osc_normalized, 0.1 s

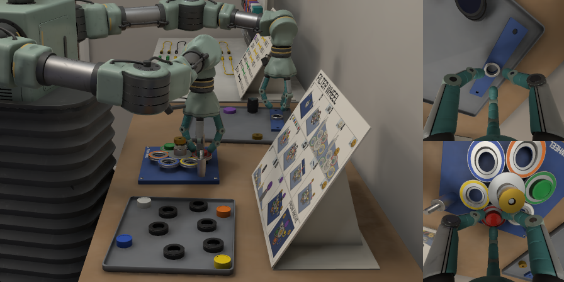R 465 20 47, 0 0 -100, -10 99 0, 34, tips 0 -25 146, 22 12 146, -21 12 146. L 622 423 58, 0 0 -100, 40 92 0, 37, tips 0 27 147, 23 -13 146, -22 -13 146. Base. Camera 753 -1381 573, -17 93 -33, 98 19 1

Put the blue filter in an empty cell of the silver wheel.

[-0.004, -0.012, 0.069, -0.002, 0.003, -0.015, 0.51, 0.000, 0.000, 0.000, 0.000, 0.000, 0.000, -0.010, 0.009, 0.001, 0.000, 0.000, 0.000, 0.000, 0.000, 0.000, 0.48, 0.000, 0.000, 0.000, 0.000, 0.000, 0.000, 0.000, 0.000, 0.000, 0.000, 0.000, 0.000]
